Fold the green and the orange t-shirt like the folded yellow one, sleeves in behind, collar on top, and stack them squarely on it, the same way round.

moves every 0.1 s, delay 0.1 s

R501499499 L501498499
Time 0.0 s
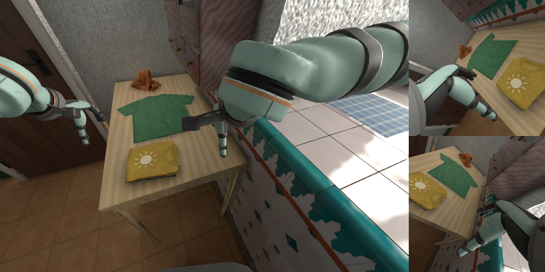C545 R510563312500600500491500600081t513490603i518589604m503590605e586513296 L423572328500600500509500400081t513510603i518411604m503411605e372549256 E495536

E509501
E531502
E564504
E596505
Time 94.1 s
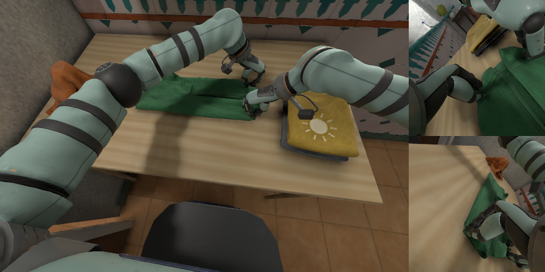C565 R532601316500600500403500526001t512525604i518538604m503539605e613559268 L535601346500600500400500499001t513470605i518455605m505457605e452559307 E508548

R493492500500499499500t504535484m502488493 L493492500
R490486500 L490487500500501498500
R488483500500499499500 L488483500500502497500
R486482500499498498500 L486482500500502497500e488493502
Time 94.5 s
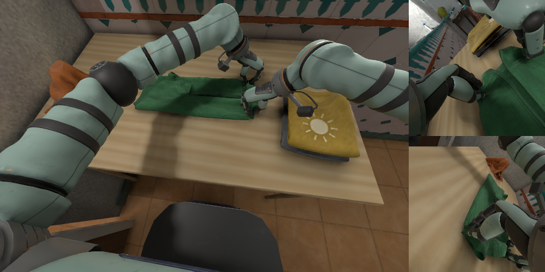C565 R530597315501600500403501525000t513526605i518539604m503539605e611557269 L533598346502600500400502500001t513470605i518455605m506457605e448558307 E508548

R485482501499498498500 L485481500500501497500
R483482502500498499500 L483481501500501498500
R482482502500499499500 L482482502500502498500
R481482501500499499500 L481483502500502498500
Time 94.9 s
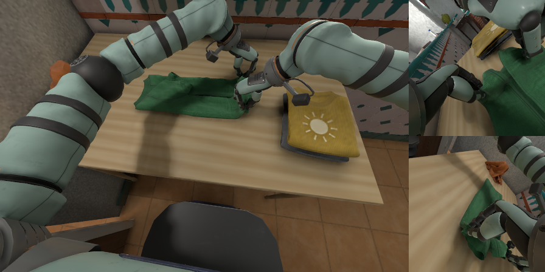C565 R524590316503600499403503522000t513526605i518539604m503539605e607553275 L527590346506600500400506502001t513470605i518455605m506457605e442555308 E508548

R480483501500499499500 L479483501499501498500
R479484501500499499500 L479484501499501498500
R480485501500499499500 L479485501
R482486502500499499500 L481487501500501499500
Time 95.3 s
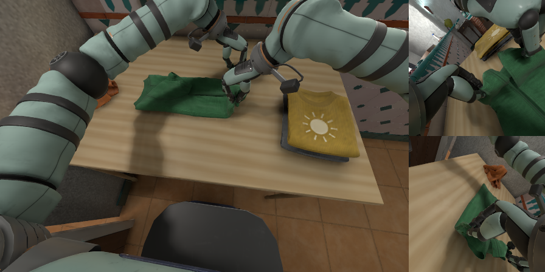C565 R516584317505600499402505521000t513526605i518539604m503539605e600548281 L520584347509600499400509504001t513470605i518455605m506457605e434553308 E508548

R484489501500499499500 L484489501500501499500
R490493500 L491493501500501499500
hold
L500499499
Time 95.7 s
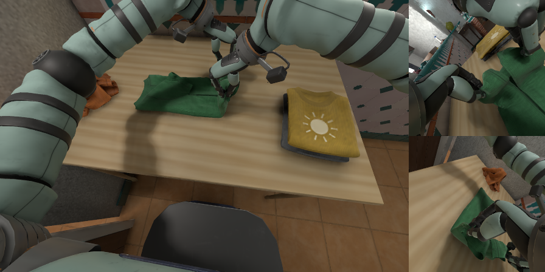C565 R509579318507600498402507520000t513526605i518539604m503539605e594545285 L512579348511599499401511506001t513470605i519455605m506457605e429552308 E508548

hold
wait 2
R500499499 L500499498
R501500499 L501499498
hold
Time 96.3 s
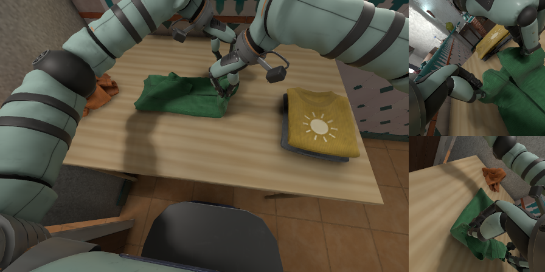C565 R509579318506600499402506520000t513526605i518539604m503539605e594545285 L512579348511599499401511506001t513470605i519455605m506457605e429552308 E508548

L500499499
hold
hold
R492493500500500499500 L493494500500500499500
R485489501 L485489501500501498500
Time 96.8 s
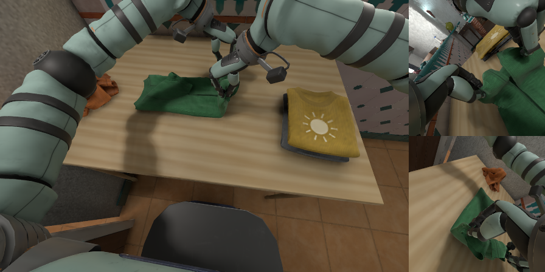C565 R509579318506600499402506520000t513526605i518539604m503539605e594545284 L512579348510599499401511506001t513470605i519455605m506457605e429552308 E508548

R480487501500500499500 L479487501500501498500
R478487501500500498500 L478487501500501498500
R477488502500500498500 L476489502500501498500
R476490502500500498500 L475490502499501497500
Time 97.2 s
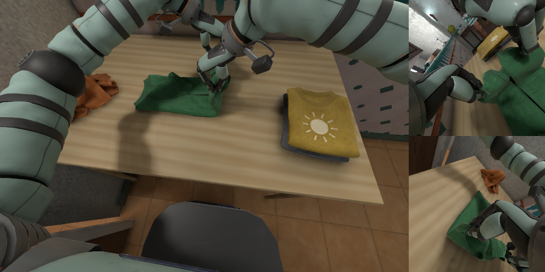C565 R501574319509600498402509520000t513526605i518539604m503539605e586541288 L505575349513599499401513507001t513470605i519455605m506457605e423551306 E508548

R474493502 L474493502499502497500
R473495502500500499500 L473495503500502498500
R471498503500500498500 L471498503500501497500
R470502503500500498500 L470502503499501496500
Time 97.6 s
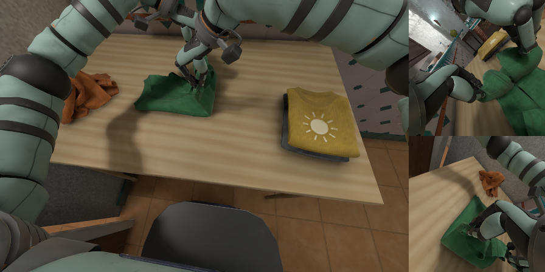C565 R490571320511599497403512519000t513526605i518539604m503539605e575537292 L493572351517598498402517509001t513470605i519455605m506457605e416551304 E508548

R469506503500500498500 L469506503499502496500
R470508502 L470508503500502496500
R471510502500500499500 L471511502500501497500
R472511502500500499500 L472512502500501497500
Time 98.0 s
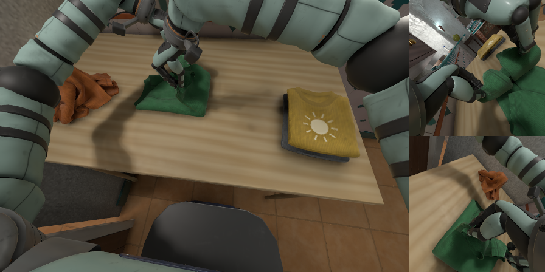C565 R477574322515599497403515519000t513526605i518539604m503539605e560537294 L480574353524597497404524511001t513469605i519455605m506457605e409555300 E508548

R475512502500500499500 L474512502499501496500e491506494
R477513502500500499500 L477514502499501496500
R479515502501500499500 L479515502500500496500m499512494
R482516501501500499500 L481516501500500496500
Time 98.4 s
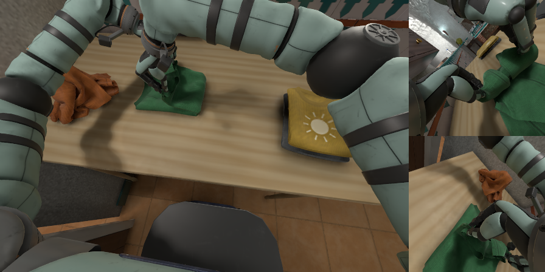C565 R465580324517598496403518519000t513526605i518539604m503539605e547539293 L468581354529596496405530512001t513469605i519455605m506457605e403558297 E508548

R484517500500500499500 L483517501499500497500
R485517500500500499500 L485517500499500497500t504467483i497521489e504517498
R487516501 L487516500500500497500i497522489e506518498
R490514500 L490514500500500498500e506514499
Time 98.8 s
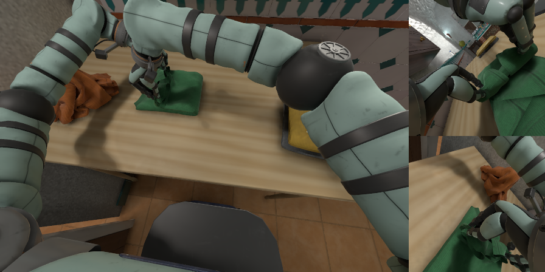C565 R457588325519598495404520519000t513526605i518539604m503539605e537543291 L460589355535594495407535512000t513469605i519455605m502459605e402564294 E508548

R495507499 L495508499500500499500
L499502499t504466482m503511494
Li497523488
R502498498500501499500
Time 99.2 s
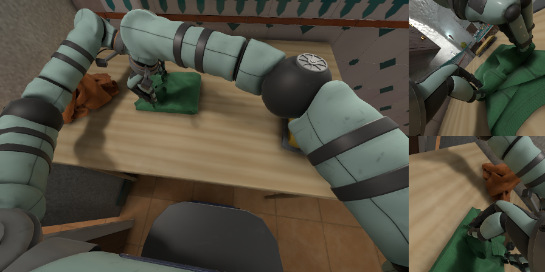C565 R454592325519598496404520519000t513526605i518539604m503539605e533546290 L457593356537593495408538512000t513469605i518455606m502459605e402568293 E508548

hold
R501499499500500500500
hold
R501498498
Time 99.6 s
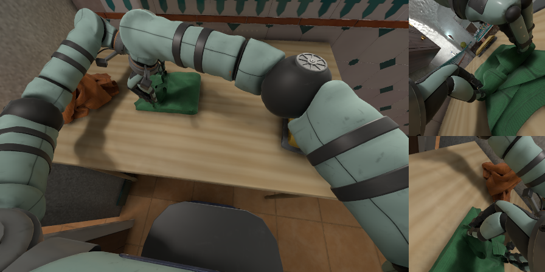C565 R454593325520598495404521519000t513526605i518539604m503539605e532545290 L457593356537593495408537512000t513469605i518455606m503458605e402568293 E508548

hold
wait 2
R502497499 L502497498
hold
R502498498
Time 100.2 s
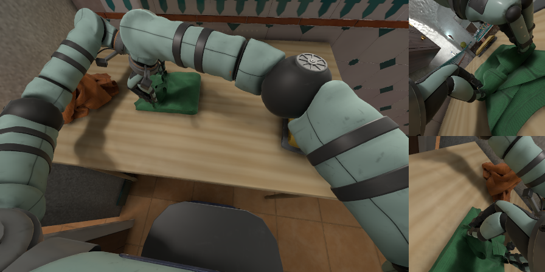C565 R454592325520598495404521519000t513526605i518539604m503539605e533545290 L458593355537593495408537512000t513469605i518455606m503458605e402568293 E508548

hold
hold
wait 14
R500499498 L500500499i497522488
R500501498t503526489i498489493m501496496 L500501499t502476489i498514493m501504496
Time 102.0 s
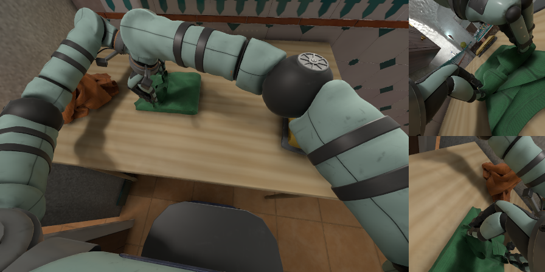C565 R454592325520598495404521519000t513526605i518539604m503539605e533545290 L458593355537593495408537512000t513469605i518455606m503458605e402568293 E508548

R500501499t501506497i500511502m500513500 L500501499t500497498i499496499m500489500
R499501499t500490500i501522502m500525501 L500500499t500515500i500482500m500481500
R499500498t500484500i500525501m500522501 L500500498t500519500i500482500m500479500
Ri499520499m500514499 Lt500521500i500481499m501483500
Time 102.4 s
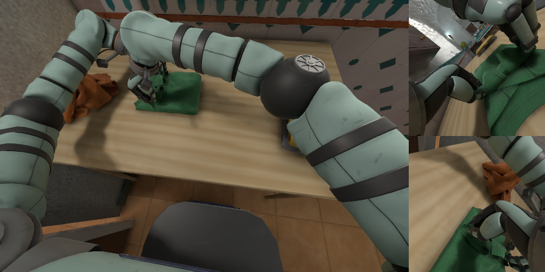C565 R454593325520598495404521519007t513529603i518548606m503549605e532546289 L457594356537593495408537512008t513470604i517450606m503449605e402568293 E508548

R501499498t500491500i499510499m500508499 Lt500510500i500492499m501492500
R501499498501500501500t500497500i499503499m500504499 L501498499500500501500t500503500
R501497498501500502500 L501497499500500503500i500501500
R502495498501500503500 L502495498501500505500t500499500
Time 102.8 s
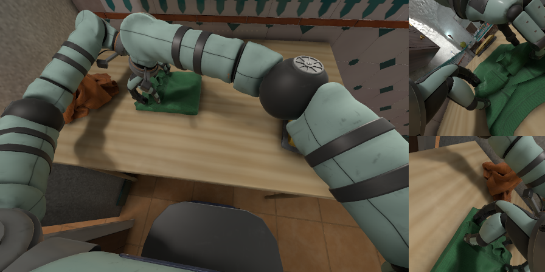C565 R453594325520598496404520519040t513513604i518566605m503565605e532546289 L457594356537593495408537512042t513488605i518433605m504434605e402568293 E508548

R503493498501500504500 L503493498501500506500
R503492498500500504500 L503491498501500506500
R504491499501500505500 L503490498501500507500
R505490499501500507500 L504490498501499509500
